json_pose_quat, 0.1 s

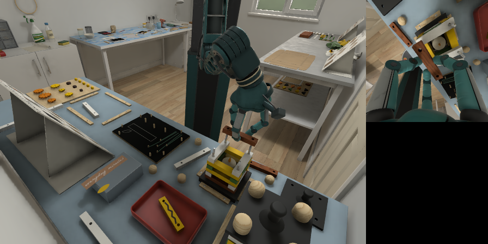R 445 153 165, 0 0 -100, 9 -100 0, 25, tips 0 -20 152, 20 12 153, -17 10 151. Base. Camera 900 75 501, -80 -16 -58, -23 97 3
{"arm": {"position": [0.445, 0.153, 0.165], "rotation": [0.000, 0.999, 0.047, -0.001], "gripper": 0.025, "thumb": [0.000, -0.020, 0.152], "index": [0.020, 0.012, 0.153], "middle": [-0.017, 0.010, 0.151]}, "base": [0.000, 0.000, 0.000]}

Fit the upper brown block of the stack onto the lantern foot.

{"arm": {"position": [0.445, 0.154, 0.162], "rotation": [0.002, 0.999, 0.047, 0.005], "gripper": 0.010, "thumb": [0.000, -0.017, 0.151], "index": [0.014, 0.008, 0.150], "middle": [-0.015, 0.008, 0.150]}}
